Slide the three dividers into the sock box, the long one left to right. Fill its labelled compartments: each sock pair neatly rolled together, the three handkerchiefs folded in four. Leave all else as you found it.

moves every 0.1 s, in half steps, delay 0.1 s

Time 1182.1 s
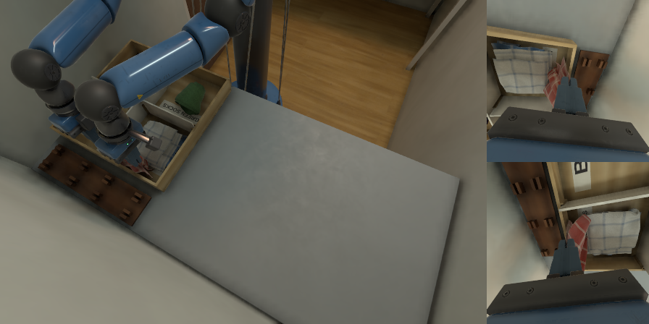C568 R395642326500598482547516587002e415584414 L421642312485598490453484413002e487585374

R503518506504500498500 L503518506504500498500
R507514511504500498500 L506512510504500498500
R510508515504502498500 L508506514504500498500
R511506520504502498500 L511504520504500498500
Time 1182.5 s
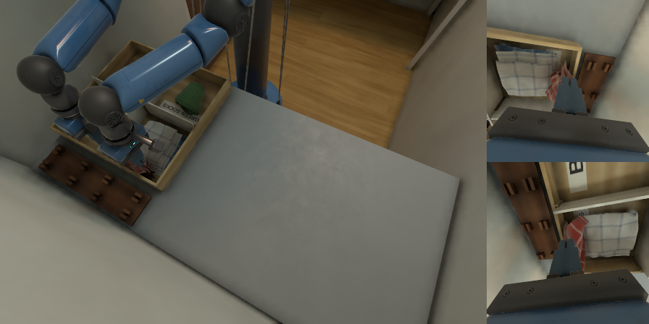C568 R396645328502599485548513587002e415584415 L423645314487599493452488413002e487585375

R514504524504500498500 L515504525504500498500
R515504525504498498500 L516506528504500498500
R516506528505500499500 L514506527504500498500
R516508528505500499500 L516510528505500499500
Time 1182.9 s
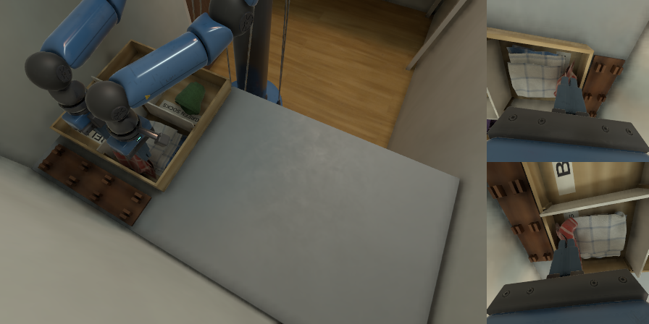C568 R400647334503599488548509587002e417587419 L426647320488599496452491413002e490587378

R518512529506500497500 L518512529505500499500
R519516532505500496500 L519514532506500497500
R519516532505500496500 L518516533506500497500
R519518532506500497500 L519518532506500497500
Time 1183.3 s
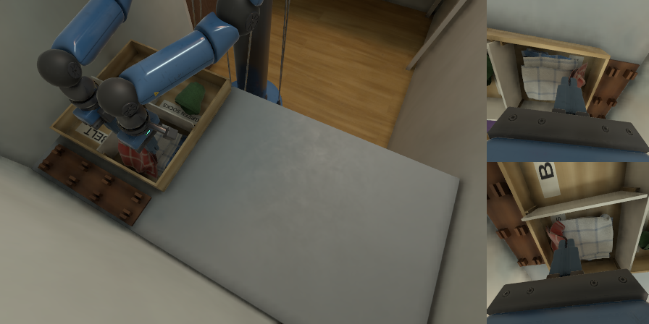C568 R404650341506599492548504588002e418589423 L430650326490600501452496412002e493590382

R517518531506500497500 L517518531
R517520531 L516520528504500498500
R515520525504500498500 L517522526505500496500
R515522525505500499500 L515522525504500498500
